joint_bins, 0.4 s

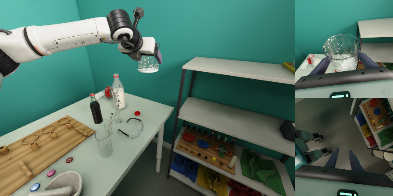R joints 125 58 -113 127 106 -74 11, 374 -190 198, 12 17 -98, 81 -59 0, 42. L joints 133 56 -114 100 -115 64 -119, 643 353 425, 85 18 -49, 21 -98 0, 102. Torso joints 396. Base. Head 32 29. Camera 143 48 543, 74 46 -48, 53 -85 0

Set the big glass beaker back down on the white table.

129 128 129 130 129 127 130 84 130 131 128 131 128 129 128 183 128 196 134 165 128 128
